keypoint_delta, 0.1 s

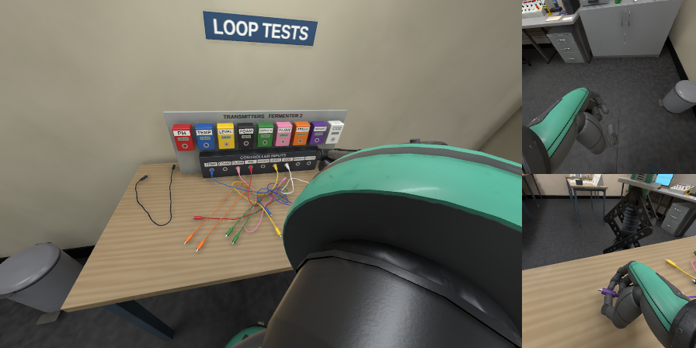R 332 523 433, 46 86 -23, -46 1 -89, 1, tips 17 35 106, 19 57 107, 7 45 63, -10 42 56, -22 42 51. L -565 383 -174, -13 89 44, 79 -18 59, 9, tips 17 -30 107, 18 -65 107, 7 -43 74, -10 -40 66, -21 -39 59. Base. Head -52 37. Camera 558, 4 64 77, 100 -6 0

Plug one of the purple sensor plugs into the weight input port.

R497492514489501476488501487t501507497i501493496m500500500r500501499l500500500 L500500500504499503496500497t500500500i500500500m500499499r500500500l501500499 E500500
